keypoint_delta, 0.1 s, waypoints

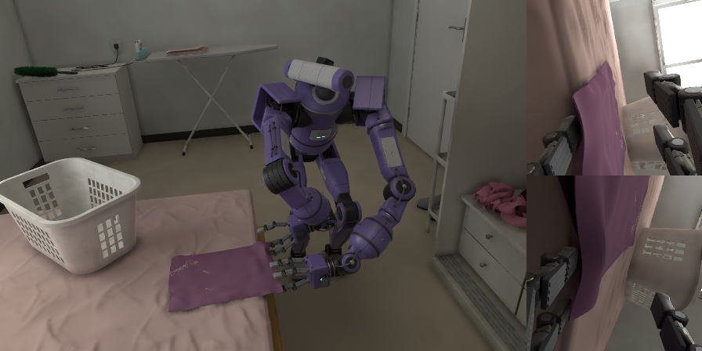R -52 890 1279, -96 24 -14, -24 -97 -3, 80. L -10 897 1056, -98 4 -20, -3 -100 -4, 69. Camera 1375, -3 43 90, 100 7 0

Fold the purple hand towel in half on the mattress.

R498506500490463499509541501 L499506500501534502499466500
